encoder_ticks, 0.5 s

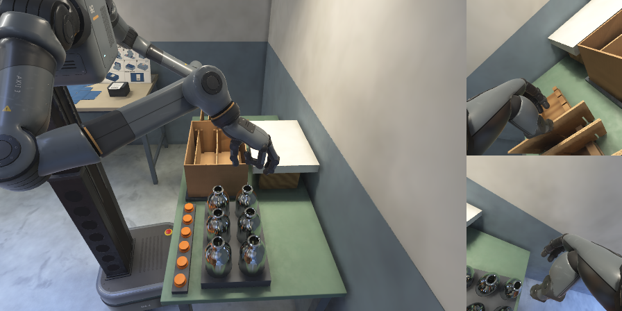R joints -12 56 -1 128 25 -77 55, 478 -404 446, -1 0 -100, 90 -44 0, 62, tips 17 8 123, 27 86 125, 6 86 124, -13 40 67. L joints 2 58 -33 85 48 -25 13, 512 434 207, 0 0 -100, -99 15 0, 22, tips 17 -27 124, 25 -66 124, 6 -66 124, -13 -40 66. Torso joints 913. Base. Camera 332 -850 832, 17 77 -61, 98 -21 1
1907,2688,2032,3506,2334,1167,2675,62,17,8,123,27,86,125,6,86,124,-13,40,67,2071,2711,1670,3017,2593,1768,2192,22,17,-27,124,25,-66,124,6,-66,124,-13,-40,66,913,0,0,2048

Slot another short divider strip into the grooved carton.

1907,2688,2032,3506,2334,1167,2675,62,17,8,123,27,86,125,6,86,124,-13,40,67,2109,2651,1627,2914,2602,1818,2142,9,17,-35,124,25,-60,124,6,-58,125,-13,-40,67,913,0,0,2048
